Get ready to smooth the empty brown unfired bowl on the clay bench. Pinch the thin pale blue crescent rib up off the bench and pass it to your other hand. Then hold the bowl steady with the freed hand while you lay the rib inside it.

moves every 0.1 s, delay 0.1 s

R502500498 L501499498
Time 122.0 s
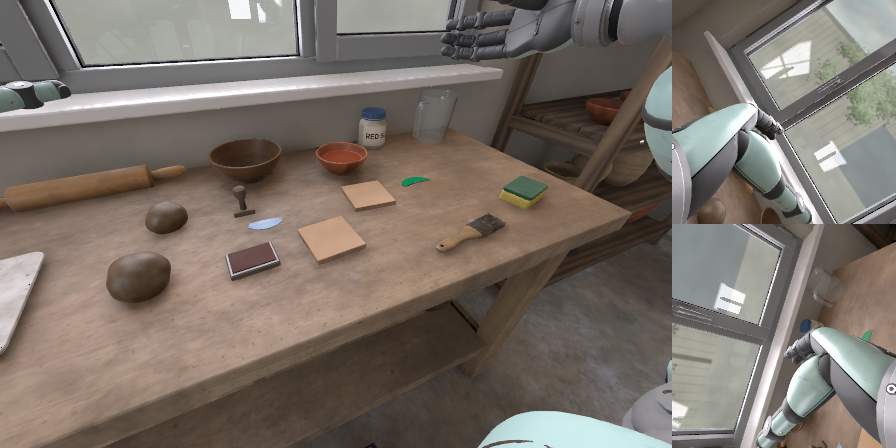C538 R541502361407495537532540586096t515488623i521606624m504606625r487607622e624559298 L426515320525490596597504475096t515512623i521394624m504394625r487393622e376565242

Lm500502500
L501499499i498500500m500519499r500511501
Li496500500m500544485r500542494
Li495500500m502554462r502563467
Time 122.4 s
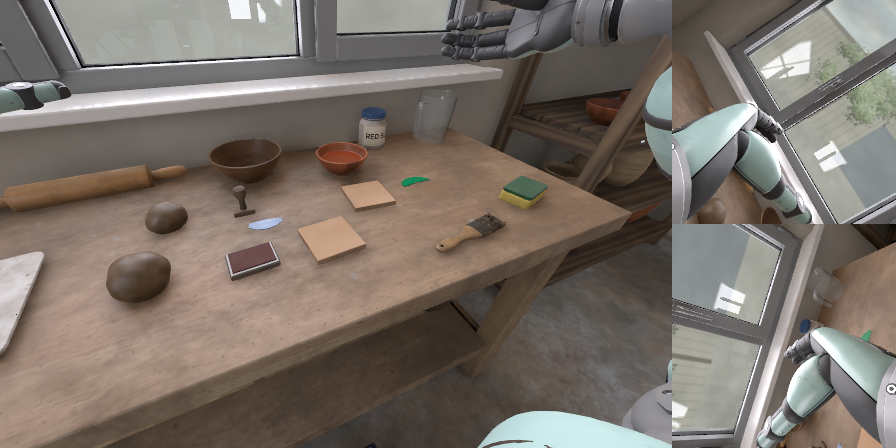C538 R541502361407495537532540586096t515488623i521606624m504606625r487607622e624559298 L426515319525490596597504475096t515512623i521394624m504400625r487396622e376565242

Lm502540457r503550448
Li498500500m502517470r502522457
Lr501503477
Lm500501494
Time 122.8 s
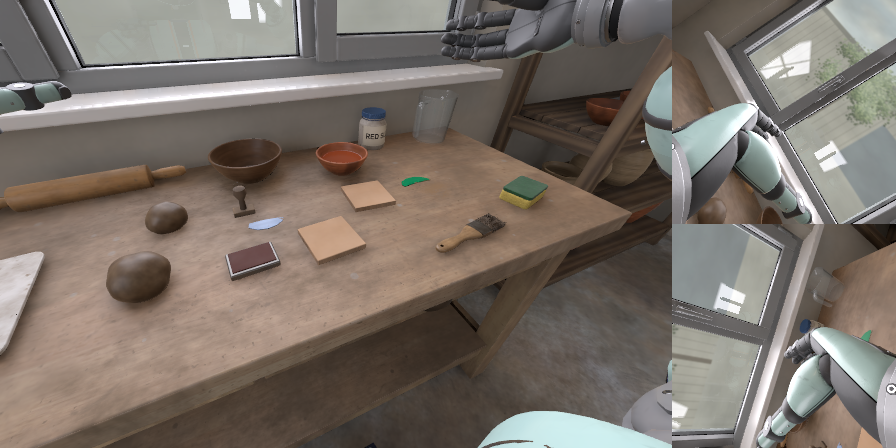C538 R541502361407495537532540586096t515488623i521606624m504606625r487607622e624559298 L425515320525490596597504475071t515512623i516396624m506456582r490461574e376565242

Lm500500495r500499496
Rm500498500
Ri498500500m500481499r500489501
Ri496500500m500456485r500458494
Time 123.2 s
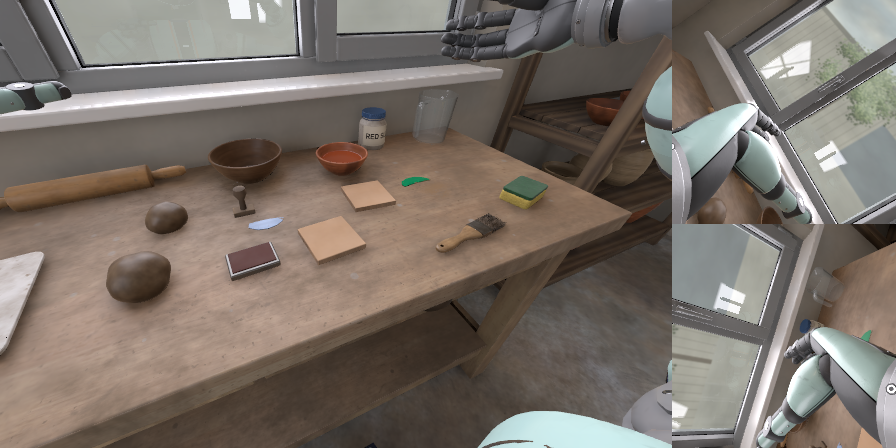C538 R541502361407495537532540586096t515488623i521606624m504606625r487607622e624559298 L425515320525490596597504475072t515512623i515394624m506457574r490460566e376565242

Ri495500500m502445462r502437467
Rm502460457r503450448
Ri498500500m502483470r502479458
Rr501497480
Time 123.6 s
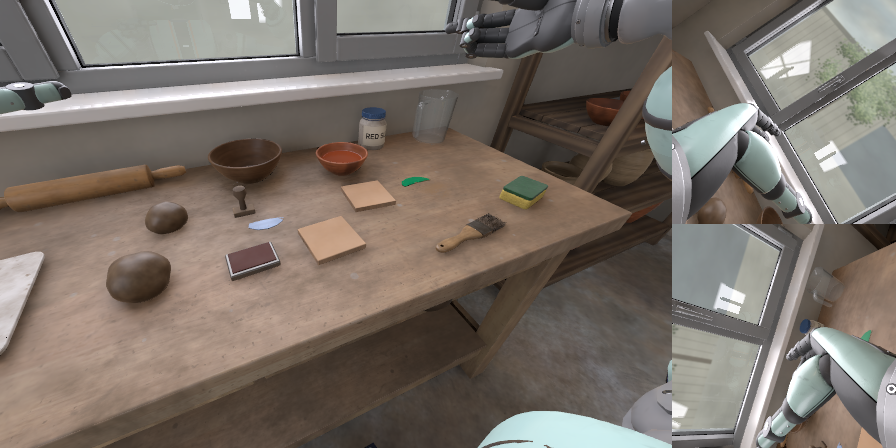C538 R541502361407495537532540586072t515488623i516604624m506545585r490540580e624559298 L425515320525490596597504475072t515512623i515394624m506457574r490459566e376565242

Rm500499494r500499493
Ri499500500m500500495r500500495
R497503498502500499500t500503501i500496501
R490507498504500497500t500507502i500493502
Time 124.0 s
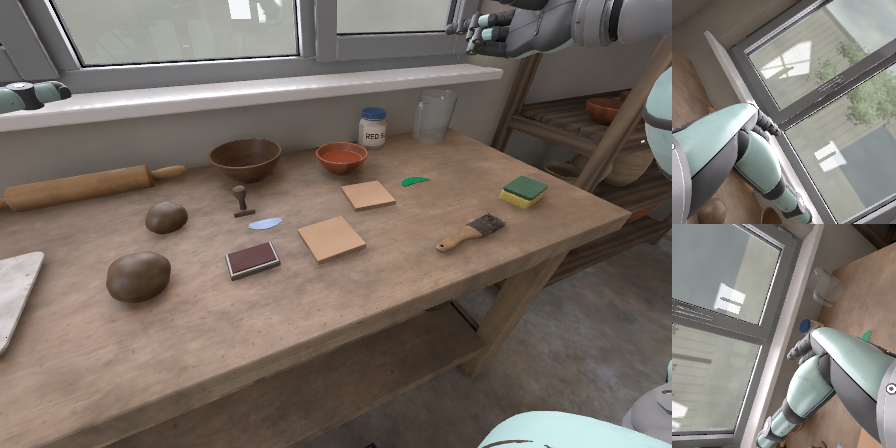C538 R541502361407495537532540586071t515488623i515605624m506543575r490539567e624559298 L425515320525490596597504475072t515512623i515394624m506457574r490459566e376565242

R482512498507500493500t500510501i500491501
R475516498509499490500t500511500i500490500e497493506
R471520498511499488500t500509499i500490496e494493509
R469521499511499486500t500509495i500490491
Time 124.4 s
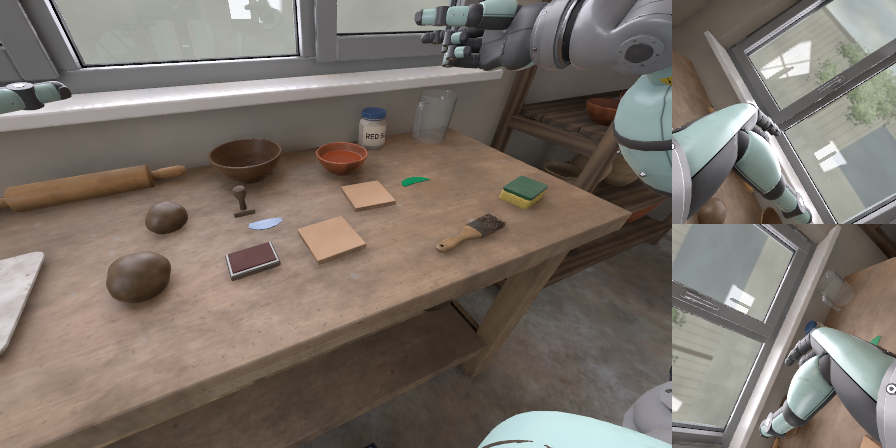C538 R532508362407502536535526590053t515500624i515592625m506543574r490540566e624557298 L425515320525490596597504475072t515512623i515394624m506457574r490459566e376565242

R470521499510498485500t500510488i500490487
R471521499509497485500t501511484i501491486
R472522499508497484500t500509487i501491491
R474522499508496484500t500508493i501492496
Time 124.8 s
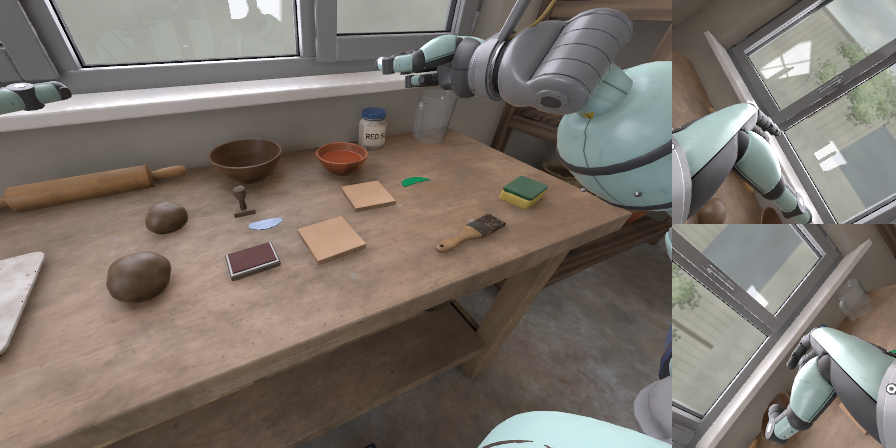C538 R518518362408518535536505593032t516514611i516578609m506543574r490540566e620557304 L425515320525490596597504475072t515512623i515394624m506457574r490459566e376566242

R475521499507496484500t500503497i500497499
R476521499506495484500t500504499i500497500 L501498498
R477521500506495484500t500504500i500498500
R477522500505495484500
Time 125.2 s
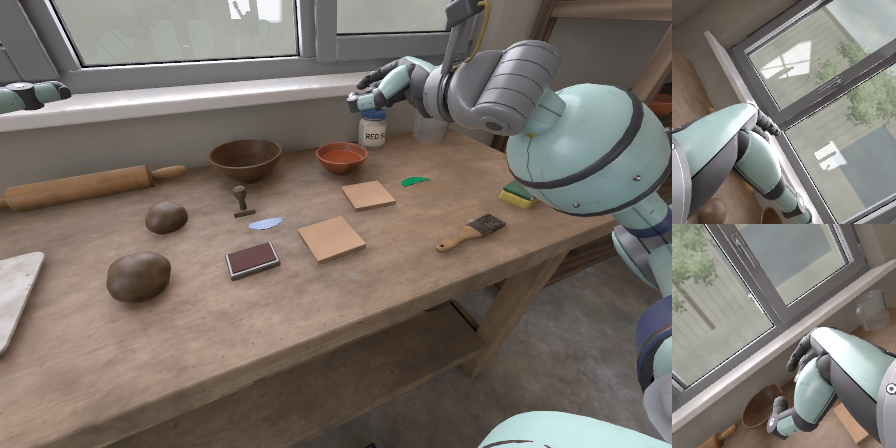C538 R508527362412534532530489595024t516519606i517573607m506543574r490540566e612560312 L425515320525490596597504475072t515512623i515394624m506457574r490459566e376565242

R478522500505494484500t501500500i500498500r500500499
R479521500504493484500t501504499i501494498m500500497r500500497
R479522500504493484500t500499500i500499500m500501500r500501500
R479522499503493484500t500501500i500502500m500500501r500500501
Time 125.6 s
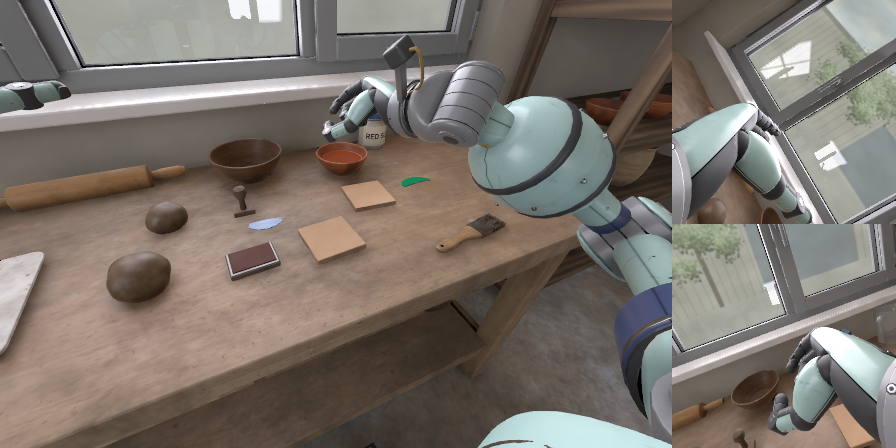C538 R498539362421555527515475596017t517523606i517568607m506543573r490540564e604562317 L425515319525490596597504475072t515512623i515394624m506457574r490459566e376565242

R480523500503493484500t500499500
R481522500502492484500
R481523500502492484500
R481523499501491484500
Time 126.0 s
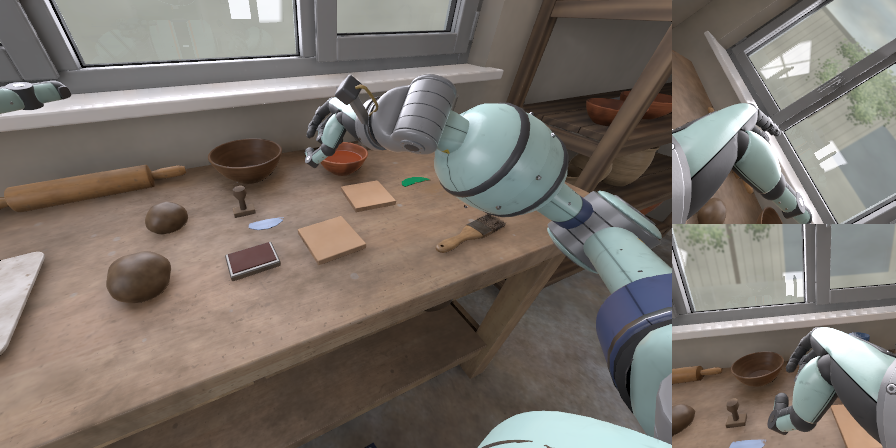C538 R489550363433572521498470595019t517523606i517571607m506543574r490540566e597563322 L425515319525490596597504475072t515512623i515394624m506457574r490459566e376565242

R482523499500491484500
R482523500500491484500
R482524500500491485500
R483524500499491485500
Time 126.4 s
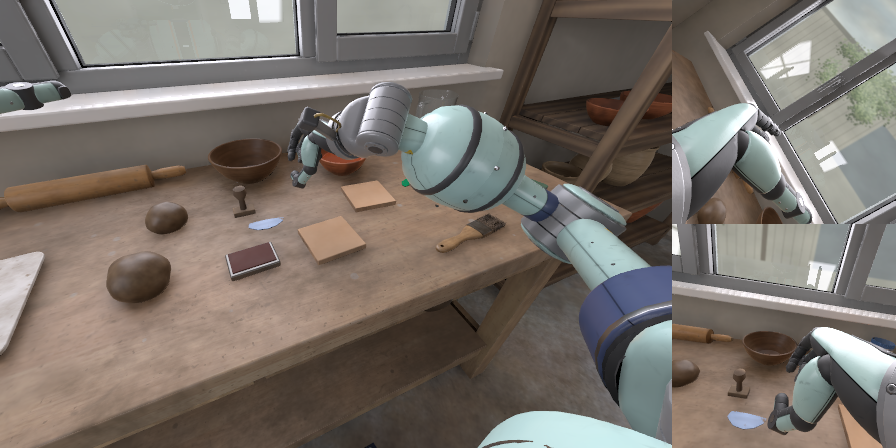C538 R483559363448584514480472594019t517523606i517571607m506543574r490540566e589562326 L425515319525490596597504475072t515512623i515394624m506457574r490459566e376565242

R484524500499491485500
R484523500499491486500
R487519500498492488500
R491514500499494491500
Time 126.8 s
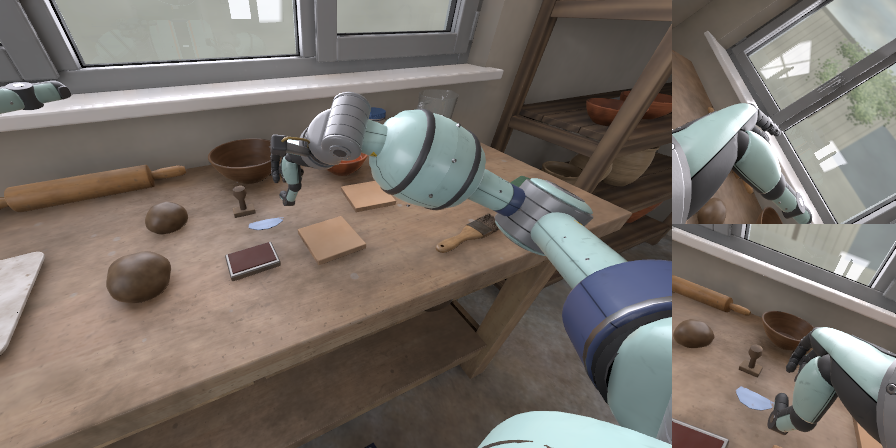C538 R476570363466594507462480590019t517523606i517571607m506543574r490540566e580561329 L425515319525490596597504475072t515512623i515394624m506457574r490459566e376565242

R495508499500497495500
R498503498500499498500
hold
hold
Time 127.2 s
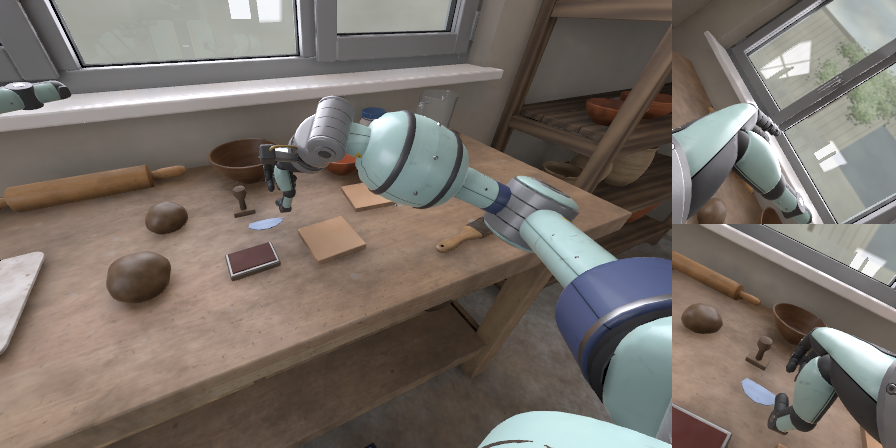C538 R474575363475597504455485588019t517523606i517571607m506543574r490540566e576561331 L425515319525490596597504475072t515512623i515394624m506457574r490459566e376565242

hold
hold
R501498498
hold
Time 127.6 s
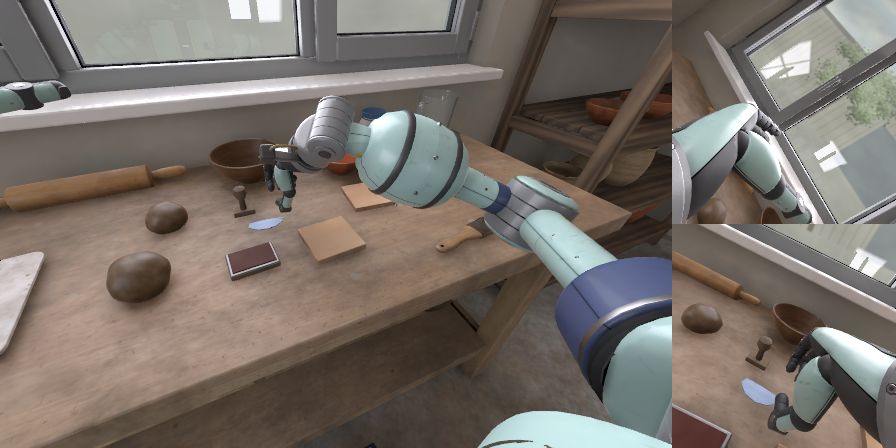C538 R474575363475597504455485588019t517523606i517571607m506543574r490540566e576561331 L425515319525490596597504475072t515512623i515394624m506457574r490459566e376565242

hold
hold
R497508501497499499500
R493518503494499497500
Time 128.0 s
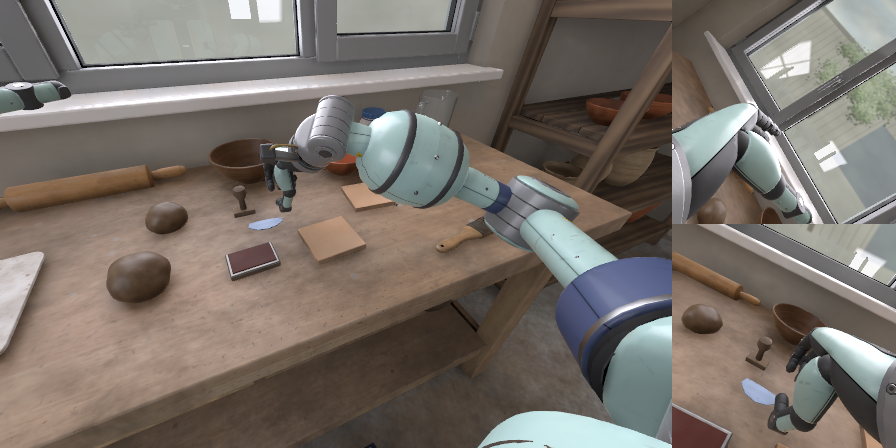C538 R474575363475597504455485588019t517523606i517571607m506543574r490540566e576561331 L425515319525490596597504475072t515512623i515394624m506457574r490459566e376565242

R490527504491498495500
R490531505491498495500
R494528503494499497500
R498522500
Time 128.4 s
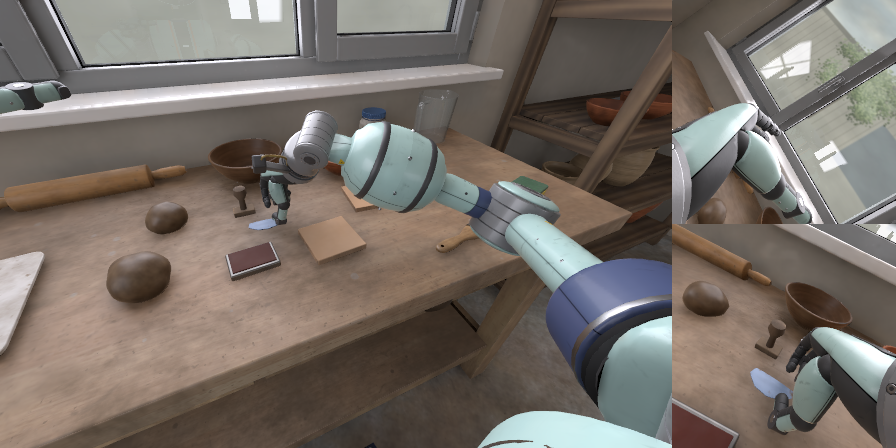C538 R470587365481598491452499588019t517523606i517571607m506543574r490540566e571563331 L425515319525490596597504475072t515512623i515394624m506457574r490459566e376565242

R500516498
R501511498500500500500
R501506499
Rt500500501
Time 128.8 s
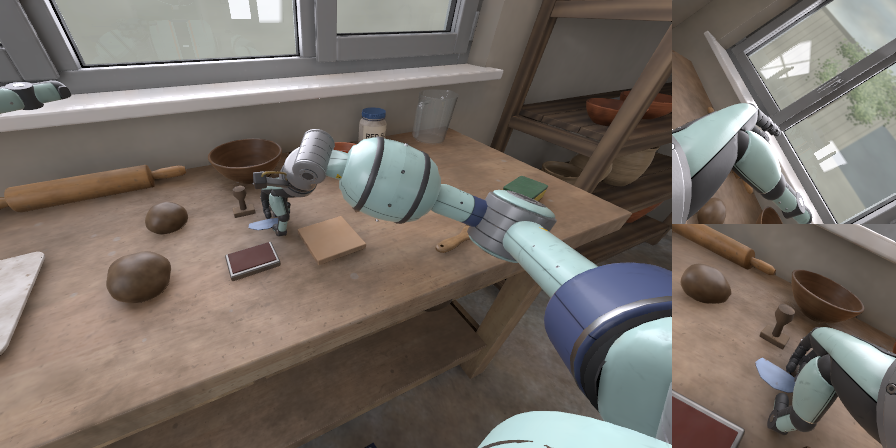C538 R469593365481598490452500588019t517523605i517571607m506543574r490540566e571566330 L425515319525490596597504475072t515512623i515394624m506457574r490459566e376565242

Ri500500501
hold
Rt500501502i500499501
R500502499t500504501i500496501
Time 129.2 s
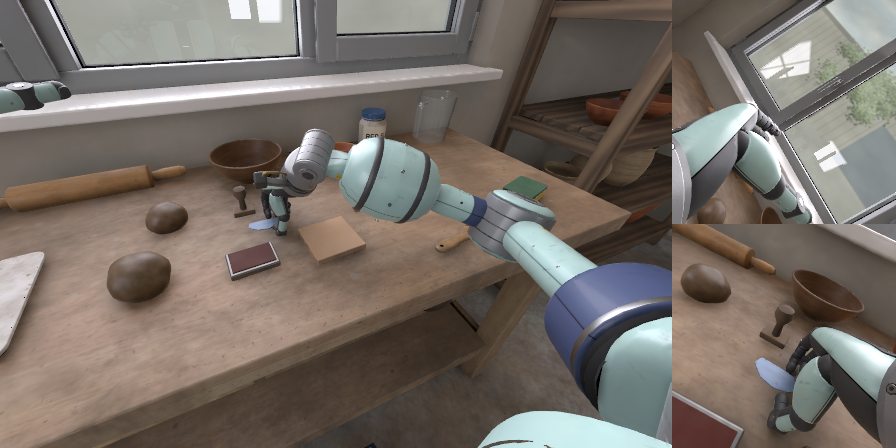C538 R469593365481598490452500588019t517523606i517571607m506543574r490540566e570566331 L425515320525490596597504475072t515512623i515394624m506457574r490459566e376565242

R500501499i500495500
R500501499t500504500i500495500
Rt500503500i501495500
Ri501495500
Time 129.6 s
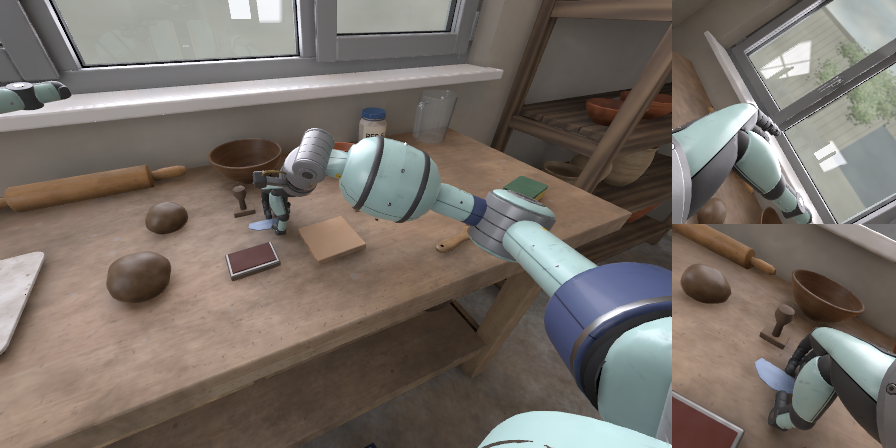C538 R469593365482598490452500588013t517526606i517565608m506543574r490540566e570566331 L425515320525490596597504475072t515512623i515394624m506457574r490459566e376565242

Rt500503500i500495500
Rt500503500i500497500
Rt500501500i500498499
R501501499t500503499i501496498m500500497r500500497
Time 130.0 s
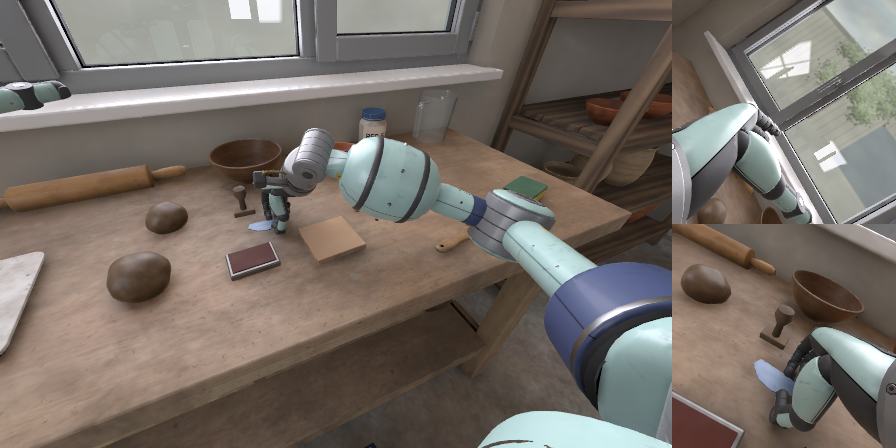C538 R469593365481598490452500588010t517528607i518563608m506543574r490540566e570566331 L425515319525490596597504475072t515512623i515394624m506457574r490459566e376565242

hold
R501498499t500504499i501494498m500500497r500500497
R501495499m500500497r500500497
R500492499t500503498i501495498m500500497
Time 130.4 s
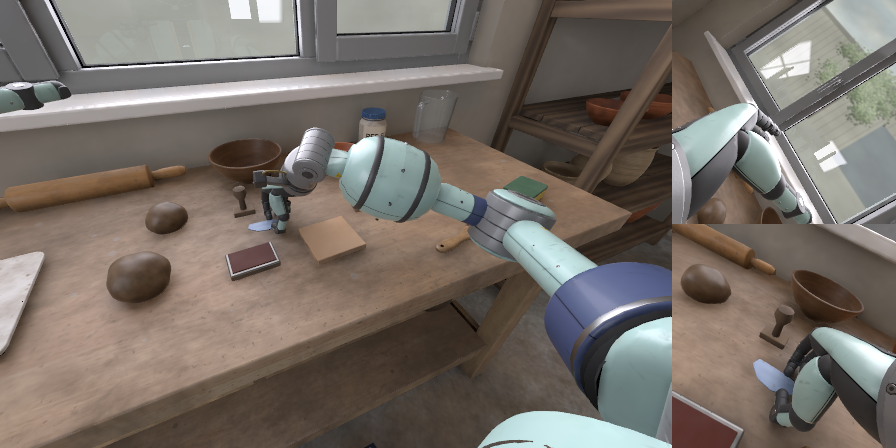C538 R470592365482598490452500588010t517528607i518563608m506543571r490540563e571566331 L425515319525490596597504475072t515512623i515394624m506457574r490459566e376565242

R500489499t500502498i501496498m500500497r500501497
R500485499m500501498
R501483499r500501499
R501484499r500501501
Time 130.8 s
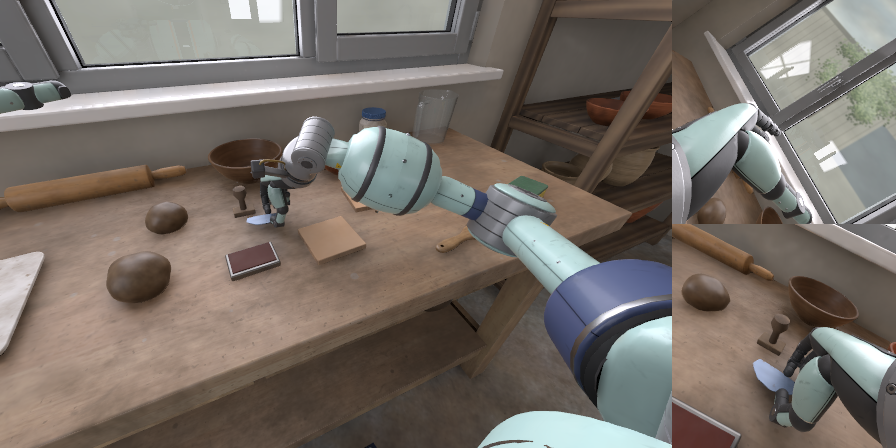C538 R469587365481598490452500588010t518529607i518563609m506544567r490541559e570564331 L425515319525490596597504475072t515512623i515394624m506457574r490459566e376565242

R501486498
R500491498
hold
R500499499
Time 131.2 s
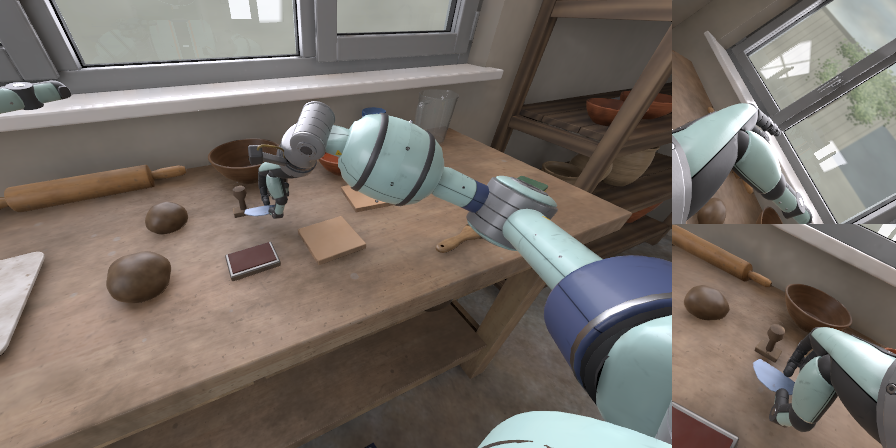C538 R470583365482598490452500588010t518529607i518563609m506544567r490542560e569561332 L425515319525490596597504475072t515512623i515394624m506457574r490459566e376565242

hold
R501498499 L501499500t500498500i500501500
R500495499502499502500 L502499505498502500500t500495501i500505501
R500490499504498504500e499506499 L503500513494505499500t500492501i500507501
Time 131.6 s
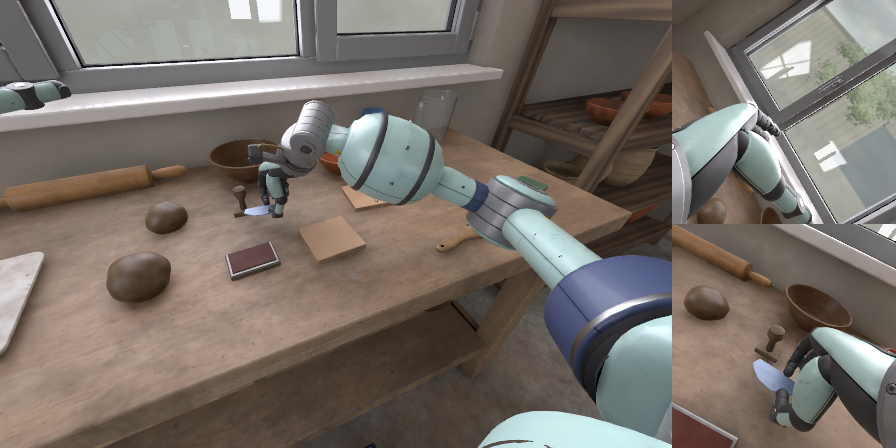C538 R470583365481598490452500588010t518529607i518563609m506544567r490542560e569561332 L426515320526490596597504475069t515511623i515396624m506457574r490459566e376565242

R500485499506496507500 L504501522490508499500t500491501i500509501
R500481500507494509500 L505502529488510499500t500490501i500510501
R499476501509493510500 L505502532486511499500t500490500i500510500e501490508
R499475501510492510500 L506503532485512499500t500489500i500511500
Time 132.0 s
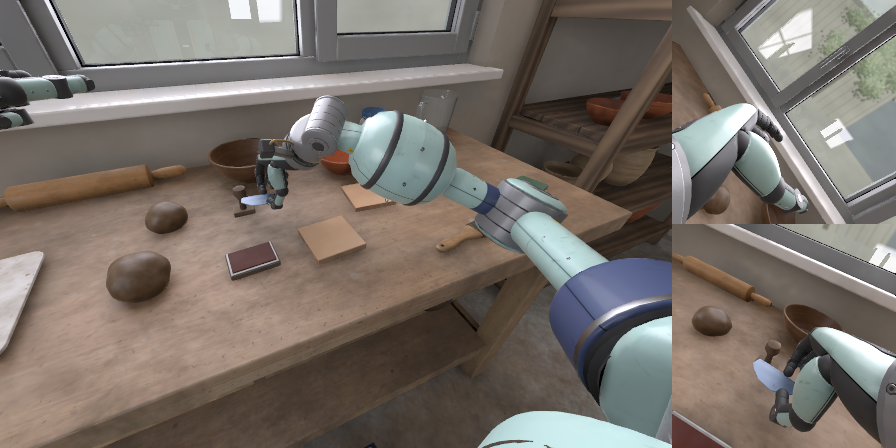C538 R469576366471596498447486584010t518529607i518563609m506544567r490542560e573562331 L428517331537504593593498463052t515499625i515408626m506457574r490459566e376563244

R498475500511492510500 L507503530484512499500t500489500i500510500
R498476500511492510500 L507504528484511499500t500489500i500510500
R498477501511492510500 L508505527484511500500t500491500i500505500
R498478502511492509500 L509506526484511500500t500498500i500505500
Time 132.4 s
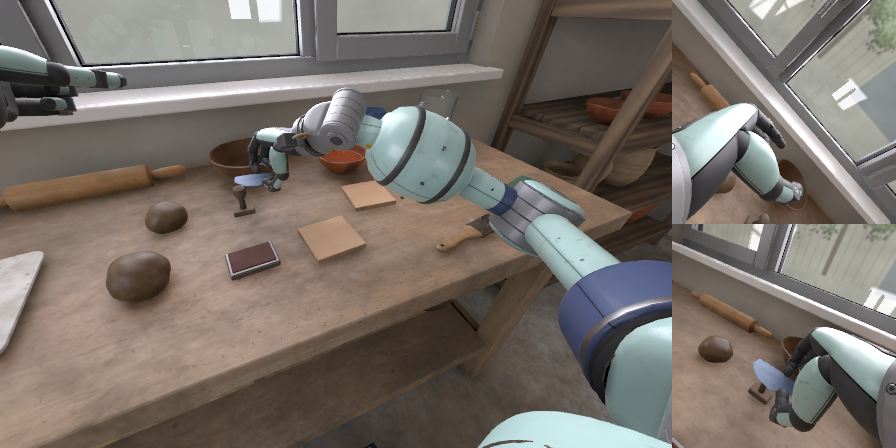C538 R467565367457590509441465573010t518529607i518563609m506544567r490542560e578562330 L431519344552524582585486450032t515486625i516421625m506457574r490459566e378557250

R498479502512492508500 L510506524484510500500t500498500
R497480501513492508500 L510507522484509500500i500503500
R497481501513492508500 L511508520483509501500t500489498i500511498m500500498r500500498
R497482502513492507500 L512509518483509501500t500499500i499500500m500500501r500501500
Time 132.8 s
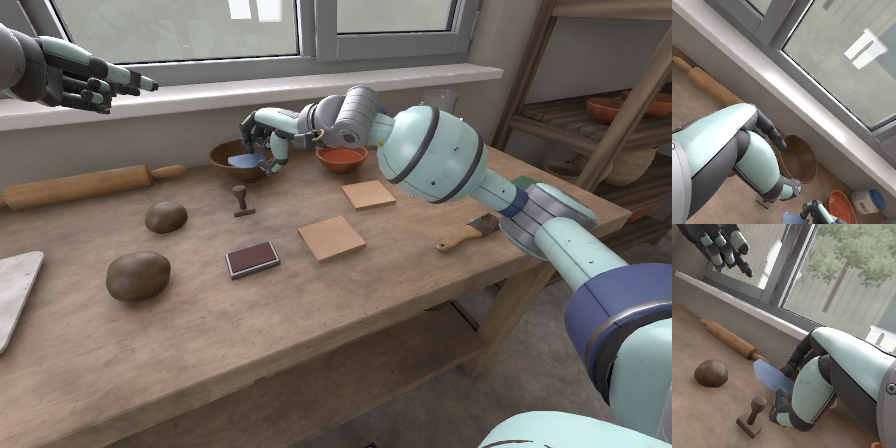C538 R465556369445582519439446557010t518529607i518563609m506544567r490542560e582563328 L435523354563542565577473442027t515483625i516425625m506457574r490459566e383550258

R496483502513493507500 L512509516483509501500t500501500m500500501r500500501
R496485502513493507500 L512510515483509501500
R496487502514493506500 L513510513484508502500i500499500
R496488502514493506500 L515511511484508502500
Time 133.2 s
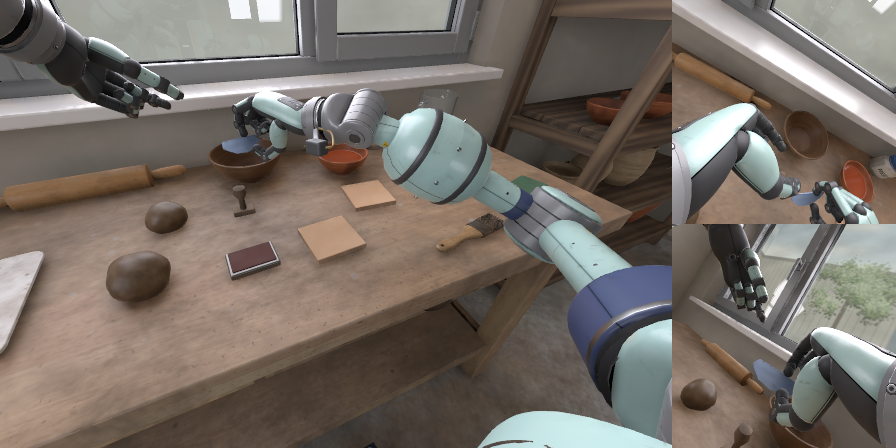C538 R463550370437573526439432541010t518529607i518563609m506544567r490542560e583564328 L440528360570556546570460441025t515481624i515425625m506457574r490460566e391543267

R496489502513494505500e497495502 L515511510484508503500
R496491502512495505500e499489503 L515512508484507503500
R496493500510496504500e500487503 L512509505487506502500
R498496499507497503500e498490503 L509507502491504502500
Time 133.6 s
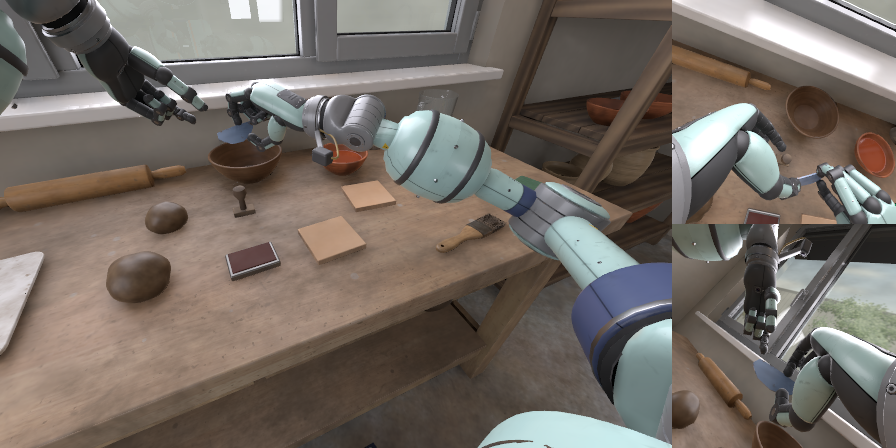C538 R461545373428561534442421519010t518529607i518563609m506544567r490542560e585562328 L447534364571567520565448445026t515482624i515425625m506457574r490460566e402536275

L505502500
R499499497501500500500
L500499498500500500500
hold
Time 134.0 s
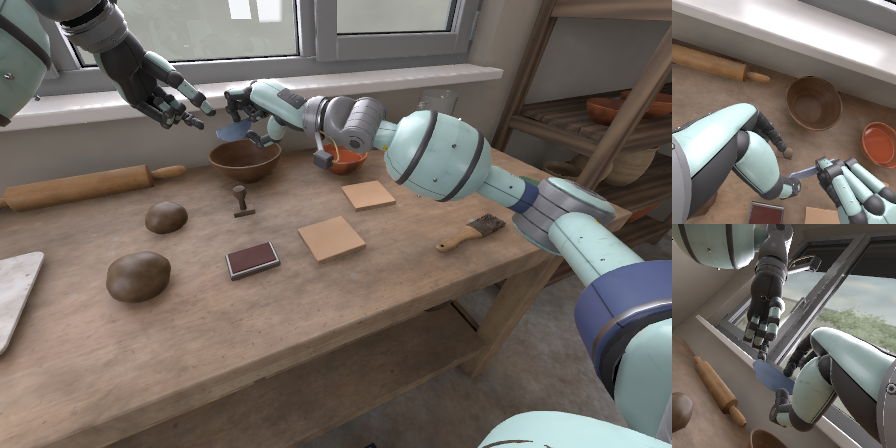C538 R461544373427558536443419514010t518529607i518563609m506544567r490542560e585560328 L449536365571569514564446446026t515482624i515425625m506457574r490460566e406534277

hold
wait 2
L501499497
R499500496 L502498496
hold
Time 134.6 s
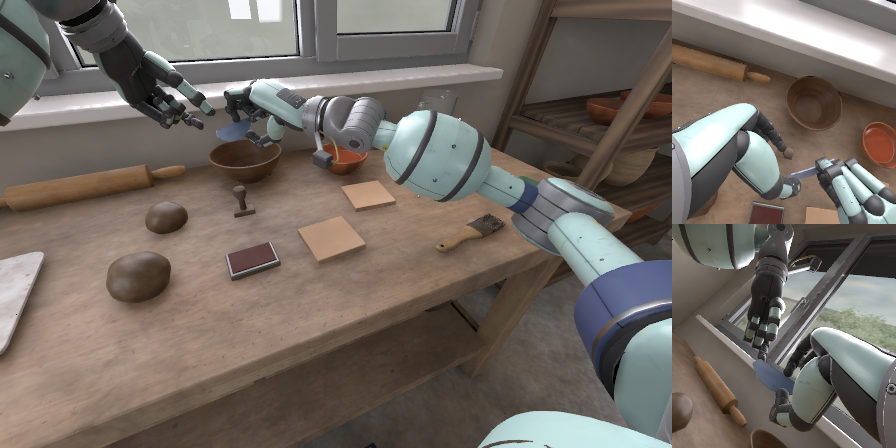C538 R461544373427558536443419514010t518529607i518563609m506544567r490542560e585560328 L448536365571569514564446446026t515482624i515425625m506457574r490460566e406534277

R500500496
hold
hold
L505503499t500497500i500503500
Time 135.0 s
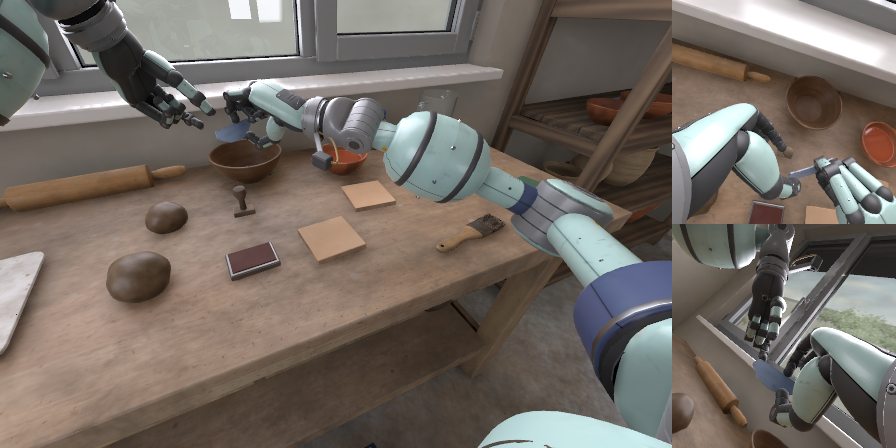C538 R460544373427558536443419515010t518529607i518563609m506544567r490542560e585561328 L449535364571569514564446446026t515482624i515425625m506457574r490460566e406534277

L510507500500501500500t500495500i500505500
L514510500t500495500
L514511500t500496500i500505500
L513511500t500496500i500505500
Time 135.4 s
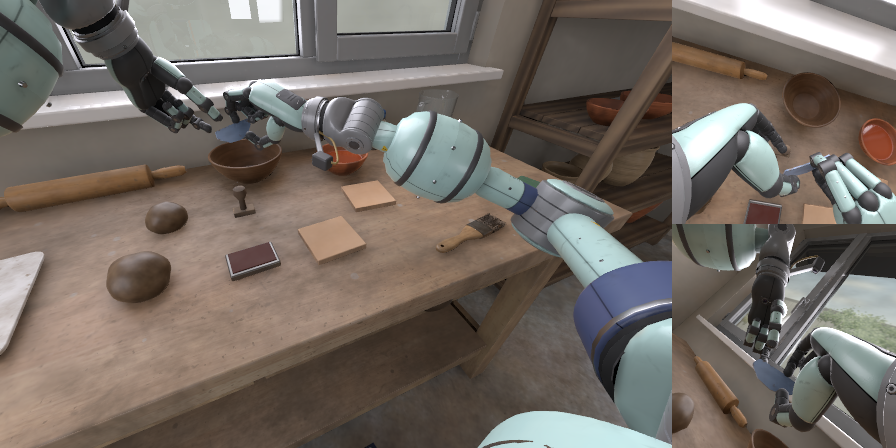C538 R460544373427558536443419515010t518529607i518563609m506544567r490542560e585561328 L452538365571569513564446445020t515477624i515429625m506457574r490460566e407535278

L511509500t500496500i500505500
L507505499t500496500i500505500
L503501499499500500500t500496500i500505500
Lt500496500i500505500
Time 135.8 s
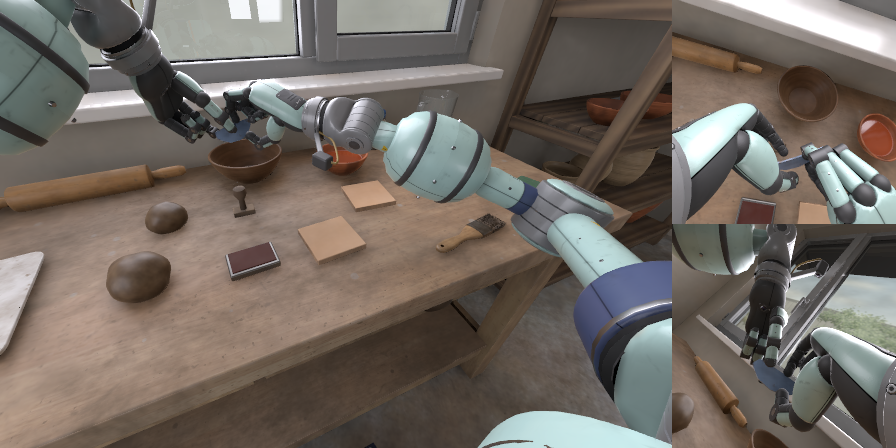C538 R460544373427558536443419515010t518529607i518563609m506544567r490542560e585561328 L456542365571570513564446445013t515474624i515434625m506457574r490460566e408538279

Lt499496500i500505500
Lt499496500i500506500
Lt500496500i501506500
Lt500495500i501506500
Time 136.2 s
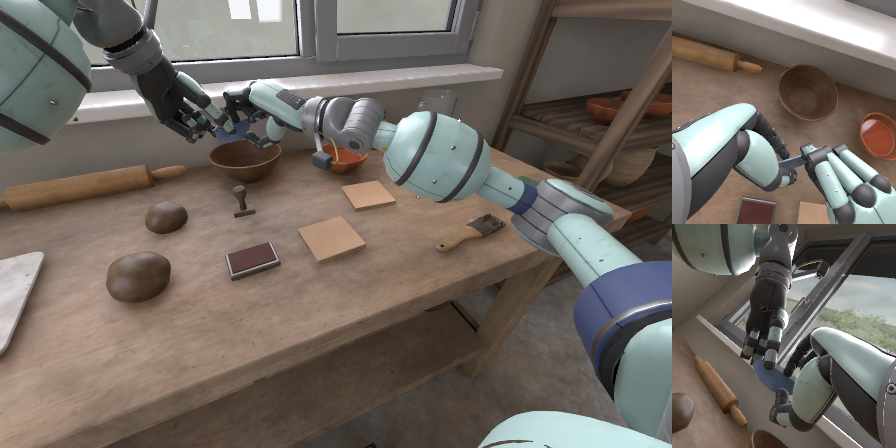C538 R460544373427558536443419515010t518529607i518563609m506544567r490542560e585561328 L456542366571570512564445446004t515468624i516441626m506457574r490460566e409537279

Lt500495500i501506500
Lt500495500i500505500
Lt500495500
Lt500498499i500504499
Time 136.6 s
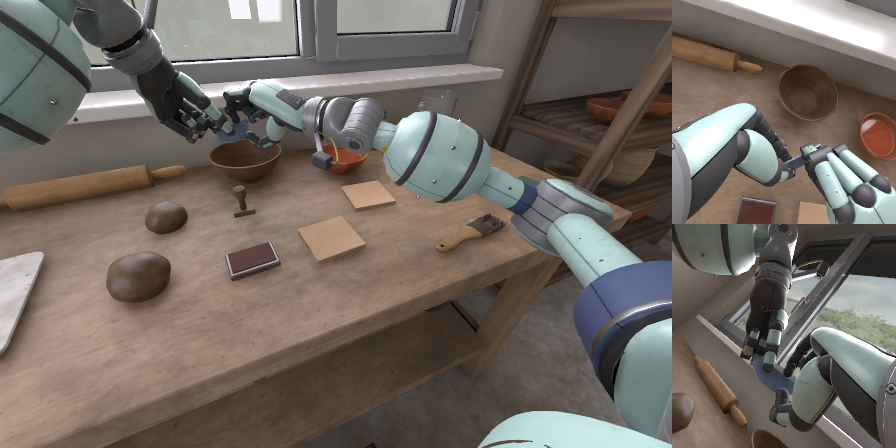C538 R460544373427558536443419515010t518529607i518563609m506544567r490542560e585561328 L456542366571570512564445446000t515463625i516446626m506457574r490460566e409537279

Lt501494498i502508498m500500498r500500498
Lt501495498m500500497r500500497
Lt501493498i501508497m500500497r500500497
Rt499501499i500496499m500500501 Lm500500497r500500497
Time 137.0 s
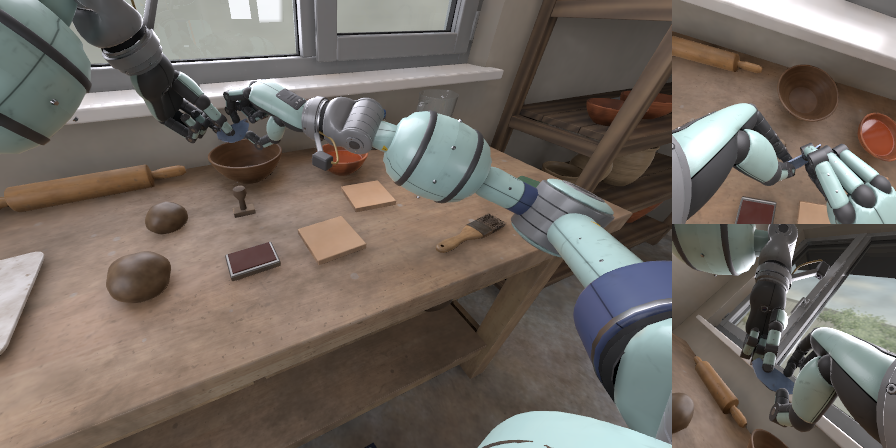C538 R460544373427558536443419515010t518529607i518563608m506544567r490542560e585561328 L456542366571570512564445446000t515462624i517448626m506457573r490459565e409537279

Rt499499503i500499503m500499505r500499501 Lm500500497r500500497
Rt501490512i498515514m499501523r500495512 Li501507498m500500497r500500497
Rt499474517i500532517m498520546r499507542
Rt498465512i501536510m498551549r498543558 Lm500499498r500499498
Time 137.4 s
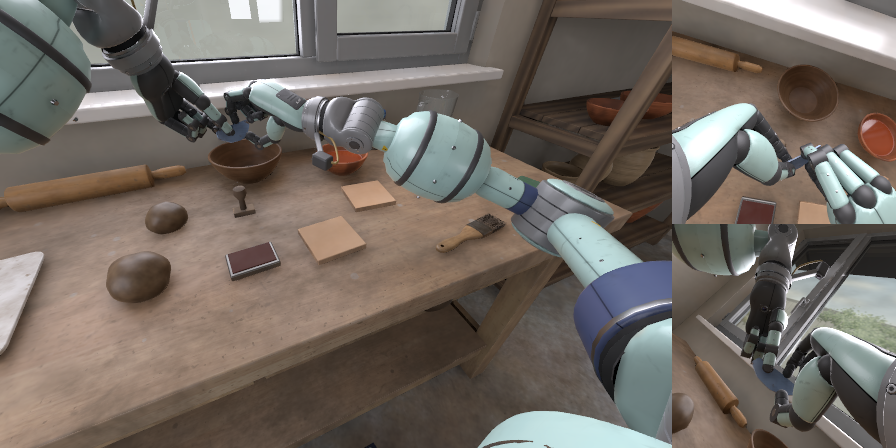C538 R460544373427558536443419515013t517526611i517566615m506542576r490539564e585561328 L456542366571570513564445446000t515462624i516448626m506457569r490459561e409537279

Rt499475505i503523501m499559531r498562545
Rt500485499i504509499m500541510r499551517
Rt499494499i503504499m500518500r500525501
Ri502503500m500506500r500512498
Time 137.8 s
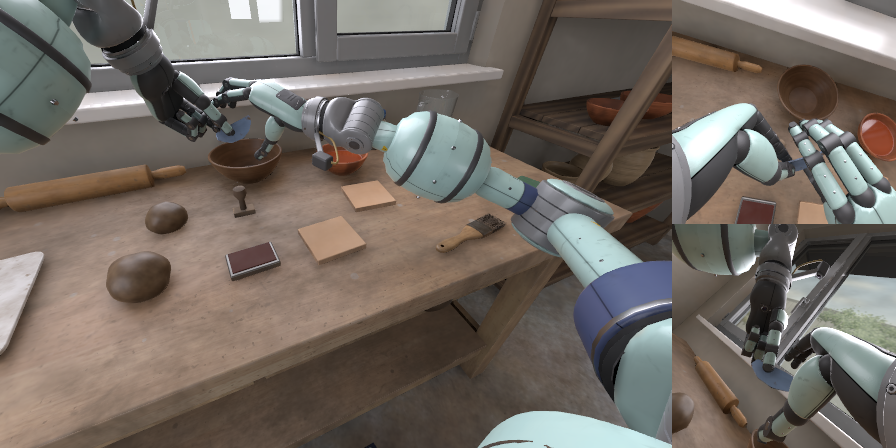C538 R460544373427558536443419515094t516492624i519602625m504600625r488593623e585561328 L456542366571570513564445446000t515462624i517448626m506456567r490458559e409537279

Rt499498499i500503499r500508499
Rt500498500
hold
hold
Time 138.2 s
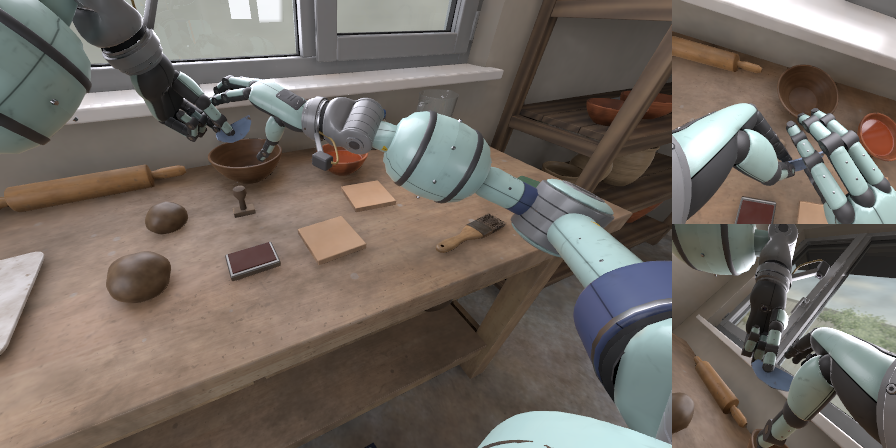C538 R460544373427558536443419515096t515488623i521605624m504606625r488606622e585561328 L456542366571570512564445446000t515462624i517448626m506456567r490458559e409537279

hold
hold
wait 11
R501499498500499500500t500507502i500493502m500498500r500498500
R502498498t500511502i500489502m500494500r500494500e498489503
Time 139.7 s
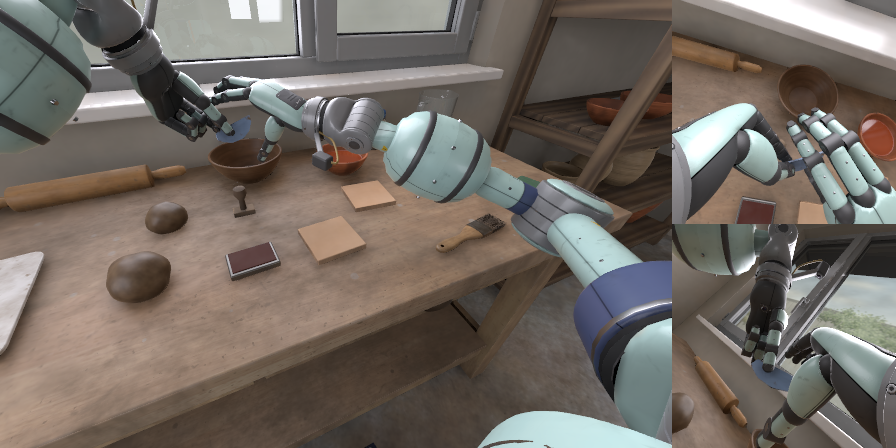C538 R460544372427558536443419514096t515488623i521605624m504606625r488607622e585561328 L456542366571570512564445446000t515462624i517448626m506456567r490458559e409537279

R504497498t500513501i500487501m500491500r500491500e501488502
R505497497t500512500i500489500m500490500r500490500e501487502 L501500498501501501500
R506496498t500510499i500491499m500489500r500490500e500488502 L500500500502502503500
R506496498t500509500i500496500m500489500r500490500e500487502 L499500503502504506500
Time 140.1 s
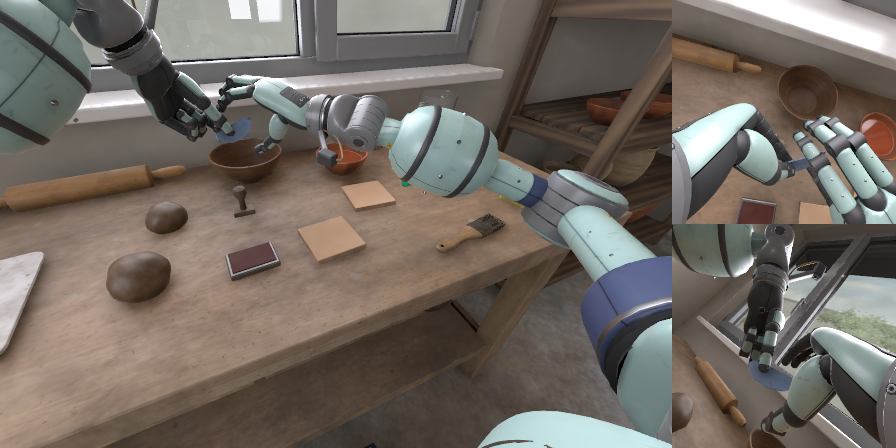C538 R462543373427558535443419514074t515503625i521589626m504595625r488595622e587557328 L456542366570570512564446445000t515462624i517448626m506456567r490458559e409537279

R507496499t500505500i500496500m500489500r500490500e503484501 L499500506504507509500
R508495499499500500500t500504500i500496500m500495500r500495500e502485501 L500501507505509512500
R509496500t499500500i501500500m500501500r500496500e502482501 L500501508506510514500
R508498500t500505500i500498500m500499500e504481500 L499501509506511515500
